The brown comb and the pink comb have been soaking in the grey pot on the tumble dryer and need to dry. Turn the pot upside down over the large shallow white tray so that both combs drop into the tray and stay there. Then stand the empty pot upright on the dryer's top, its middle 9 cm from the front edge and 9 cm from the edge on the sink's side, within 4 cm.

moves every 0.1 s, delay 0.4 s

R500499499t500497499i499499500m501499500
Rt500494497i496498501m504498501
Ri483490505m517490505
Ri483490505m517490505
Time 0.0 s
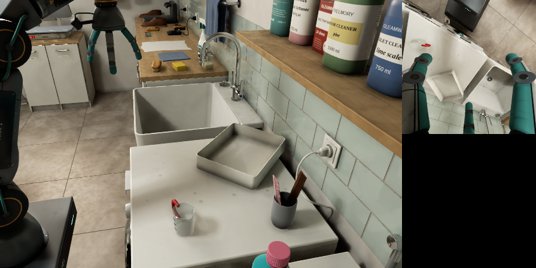C530 R437565467500600500480500598142t500418647i571541647m429541647e391540415

Ri483490504m517490504
Ri486492502m514492502
Ri489494500m511494500
Ri492495499m508495499
Ri494497499m506497499
Ri494497498m506497498
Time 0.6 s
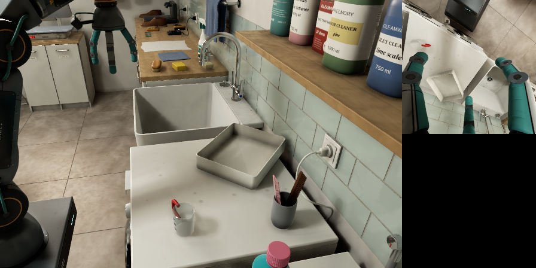C530 R437565467500600500480500598125t500412644i554531652m446531652e391540415

Rt500499500i494497498m506497498
Rt500498500i494497498m506497498
Rt500498500i495497498m505497498
Rt500498499i495497497m505497497
Ri496497497m504497497
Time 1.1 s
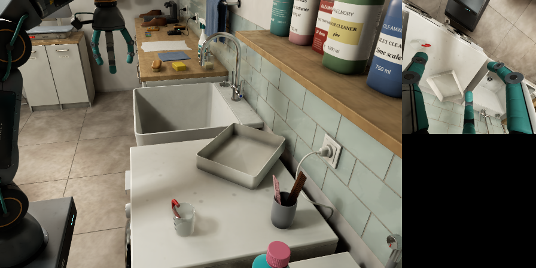C530 R437565467500600500480500598105t500412644i541524651m459524651e391540415

Rt500499499
Rt500499500i499499500m501499500
R500499498t500499500
Rt500499500
hold
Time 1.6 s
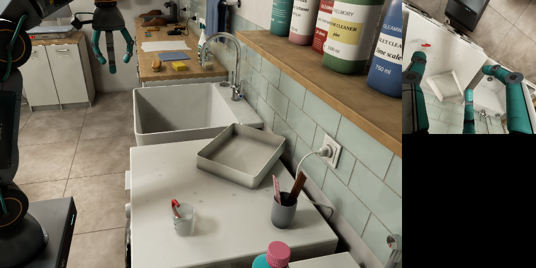C530 R437565467500600500480500598093t500409643i531518647m469518647e391540415

hold
R508505494500503499500
R517512488499508498500
R529522481500514497500
R538529475501519496500
R545536470504525494500
R549539468507530493500
R550540467511534492500
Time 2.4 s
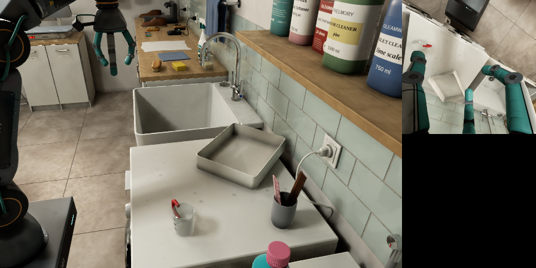C530 R439567465501600500483501599093t500408643i531518647m469518647e391539414

R550539467514537492500
R547537468516538492500
R544535470517539493500
R541533472518538494500
R539531474519538494500
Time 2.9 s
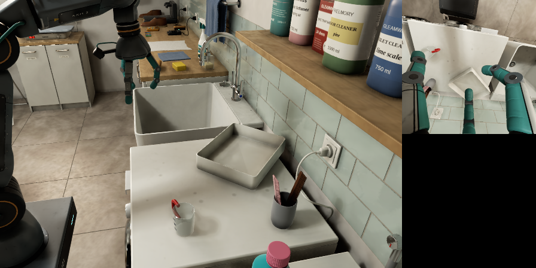C530 R459582453509599505521494598093t500408643i531518647m469518647e391538406

R537530475519538494500
R535529477520538494500
R534529478520537495500
R533528478520537495500
R532527479520537495500
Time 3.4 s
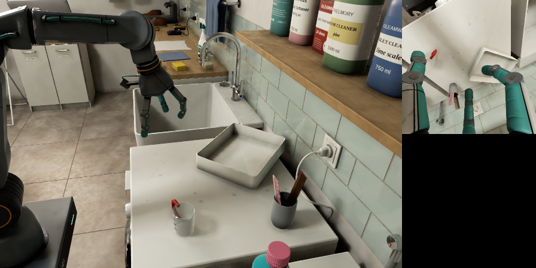C530 R479598441525595520569468565093t500408643i531518647m469518647e390537399

R531526480521537495500
R530526481521537495500
R530527481521536494500
R530527481521536494500
R530527481521536493500
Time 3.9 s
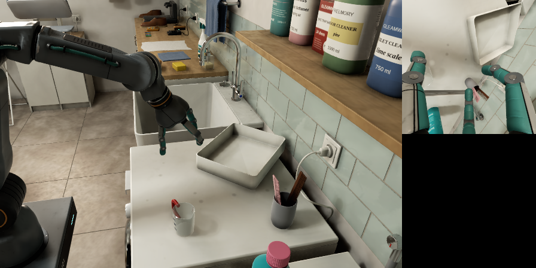C530 R495611432546585527587451506093t500408643i531518647m469518647e392537397

R530527481521537492500
R530527482522537491500
R531527484522537489500
R531527485522536487500
R531528485521536484500
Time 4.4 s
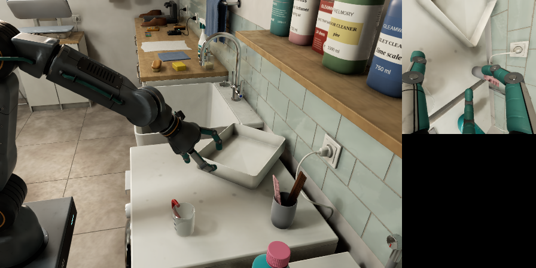C530 R509622423566572521569453445093t500408643i531518647m469518647e400539397

R531528485521536482500
R530528486519534480500
R528526488517531479500
R523521491513524481500
R517516494509518484500
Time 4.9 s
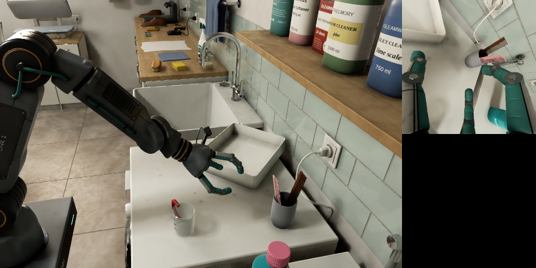C530 R523634415583556500519472406093t500408643i531518647m469518647e415545402

R509509497504510490500
R504504499502505495500
hold
hold
hold
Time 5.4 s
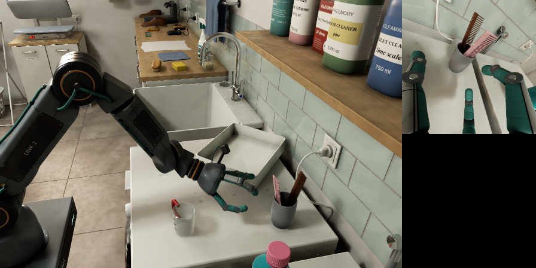C530 R535644409590534474473497404093t500408643i531518647m469518647e433559411

hold
R504501497t500499500
R510504494
R521510490
R530515488t500501500
R538519486
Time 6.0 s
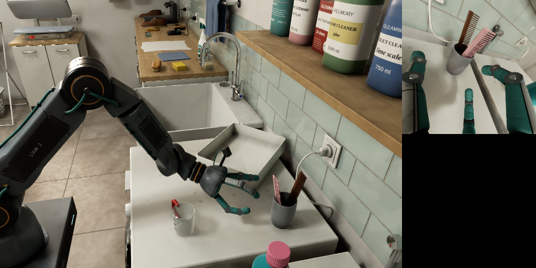C530 R536645409590531470469500405093t500408643i531518647m469518647e435562413

R541520486
R537517489t500499500
R531513494
R522508498
R515505500t500501501
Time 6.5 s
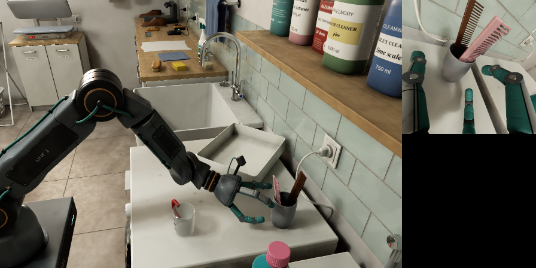C530 R548651404590531470469500405093t500408643i531518647m469518647e442568411

R508502500t500501500
R504499500
Rt500501500
Rt500499500
Rt500498499
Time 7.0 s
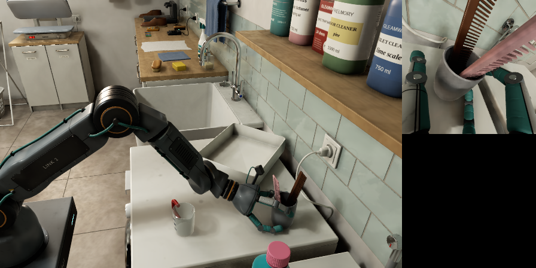C530 R559656402590531470469500405093t500407643i531518647m469518647e451578409

Rt500499500
Rt500501500
R499499500t500501500
R498499500t500501500
Rt500499500
R499498500t500499500
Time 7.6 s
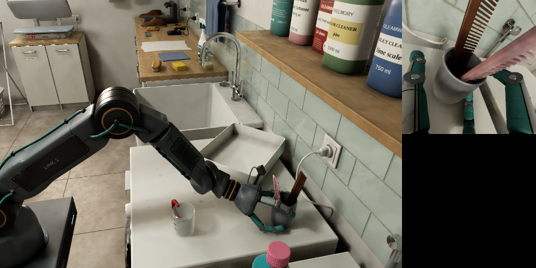C530 R560656402590531470469500405094t500407642i531518647m469518647e451579409

hold
Rt500501500
hold
Rt500499499i496498502m504498502
Rt500517507
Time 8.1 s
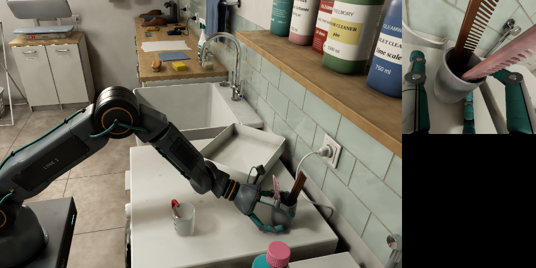C530 R560656403590531470469500405094t500407642i531518647m469518647e451579410

Ri496498501m504498501
Rt500517507i496498501m504498501
Rt500518505i496498501m504497501
Rt500518504i496498501m504497501
Rt500519503i496497501m504497501
Rt500519502i495497501
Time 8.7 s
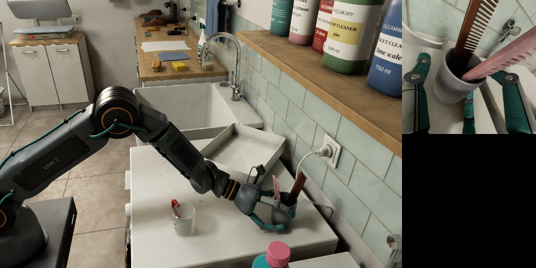C530 R560656403590531470469500405080t500420648i528516649m472516649e451579410

Rt500519501m503494501
Rt500520501i495494500m502490500
Rt500520500i495492499
Rt500520500
Rt500520499i495490498
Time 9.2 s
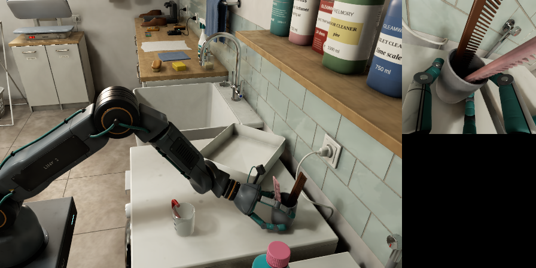C530 R560656403590531470469500405064t500440653i524516651m475518651e451579410

hold
R499497499
R499493499
R499483499
R500471500
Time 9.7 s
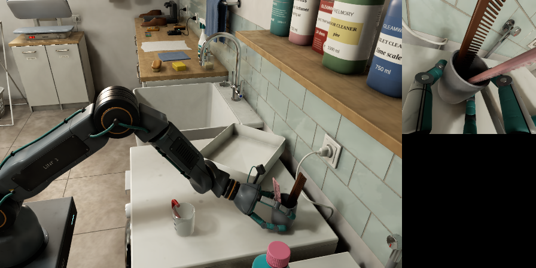C530 R560656403590531470469500405062t500446653i524519652m474521653e451579410

R500463500
R499462500
R499466499
R499474499
R499484499
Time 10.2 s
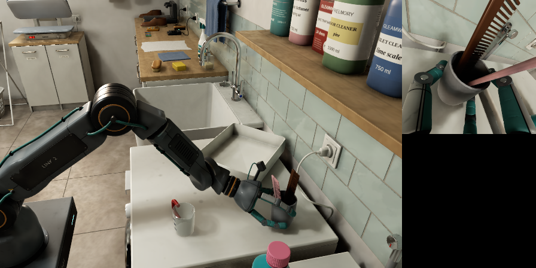C530 R560651402590531470469500405061t500447653i523519652m474521653e449576409

hold
hold
R500498500
hold
hold
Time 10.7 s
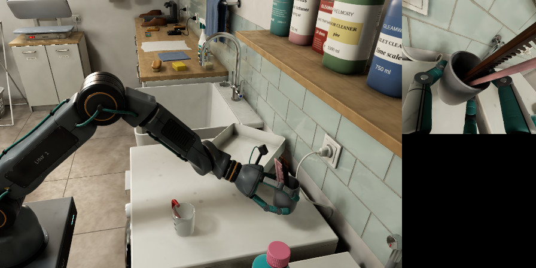C530 R560639402590531470469500405061t500447653i523519652m474521653e444569408

R498496505497497501500
R497494512493494502500
R495489523486488504500
R494487533480484505500
R494485542475479506500
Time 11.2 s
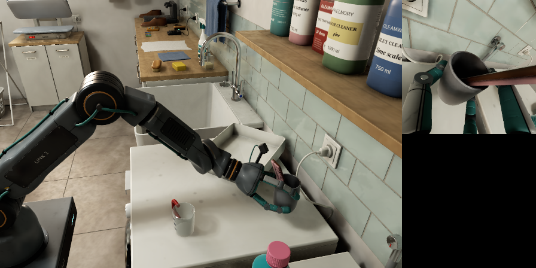C530 R560638403590531470469500405061t500447653i523519652m474521653e443569408

R494486546472477505500
R495486548471476504500
R496488549470476503500
R497490550470476502500
R497492552469475501500
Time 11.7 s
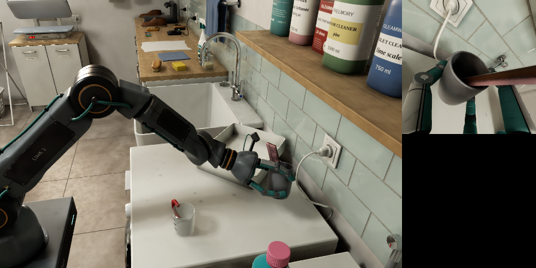C530 R558634416593531482491472404061t500447653i523519652m474521653e440566410

R498496555470475499500
R498502558471474498500
R499509560472474496500
R498513561472475495500
R498514558472476494500
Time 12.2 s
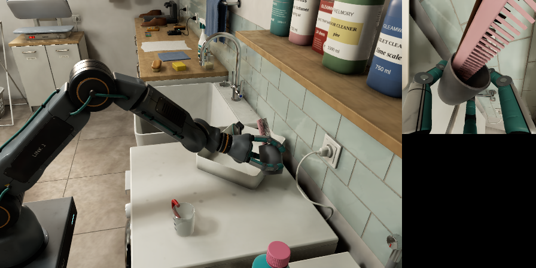C530 R557630439595531503524433430061t500447653i523519652m474521653e437564415

R498513553471477493500
R498510544471480491500
R498506535470483490500
R496502526470486489500
R494498519471488488500
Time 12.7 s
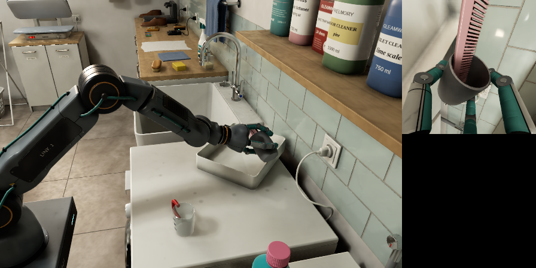C530 R556634466592531525536409478061t500447653i523519652m474521653e439569423

R493497514472490488500
R493496512473491488500
R495495510474492488500
R496495507475492489500
R498494506477493490500
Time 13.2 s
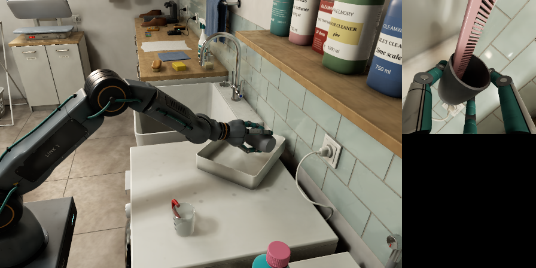C530 R555637480590530532521406528061t500447653i523519652m474521653e441574428

R499494504478493490500
R501495503480494491500
R502496502482495492500
R502495502483495492500
R502495501484495492500
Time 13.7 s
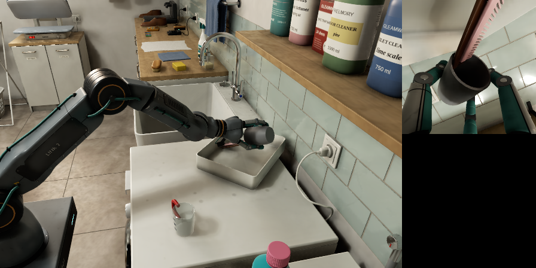C530 R553635484591527533500423563061t500447653i523519652m474521653e439574431

R504494499485496491500
R506493497486496490500
R507491496486497489500
R506489496487497488500
R503487498487497486500
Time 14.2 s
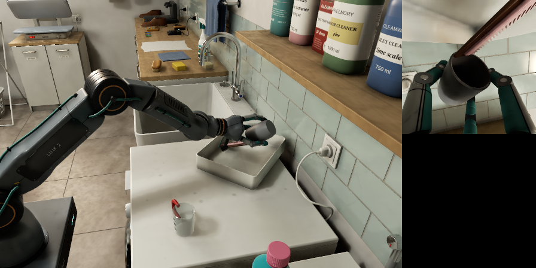C530 R554634486591524533485444581061t500447653i523519652m474521653e440575432

R500486500488497485500
R497484501488498483500
R495482502488499482500
R493478502488500479500
R493476502489501477500
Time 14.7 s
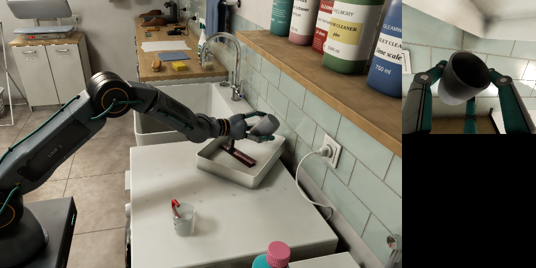C530 R557629485593514534473466590061t500447653i523519652m474521653e441577431

R493478502491501479500
R495482501494501484500
R496488500497501490500
R498494499
hold
